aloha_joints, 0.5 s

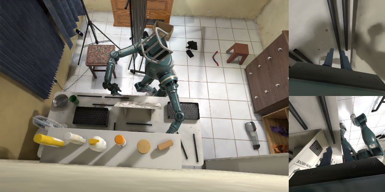R joints 87 10 -92 67 116 -91 82, 448 22 101, -42 20 -88, -43 -91 0, 32. L joints 85 80 -93 58 106 -64 100, 474 644 82, 38 -7 -92, 77 58 27, 22. Torso joints 283. Base. Camera 556 704 1582, -19 -34 -92, -89 45 2
[1.482, 1.389, -1.622, 1.017, 1.858, -1.112, 1.739, 0.20, 1.518, 0.168, -1.597, 1.169, 2.019, -1.586, 1.433, 0.29, 0.283, 0.000, 0.000, 0.000]

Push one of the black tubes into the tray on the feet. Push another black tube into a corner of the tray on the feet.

[1.405, 1.331, -1.605, 0.864, 2.000, -1.088, 1.921, 0.20, 1.396, 0.096, -1.565, 0.942, 2.085, -1.616, 1.329, 0.29, 0.283, 0.000, 0.000, 0.000]
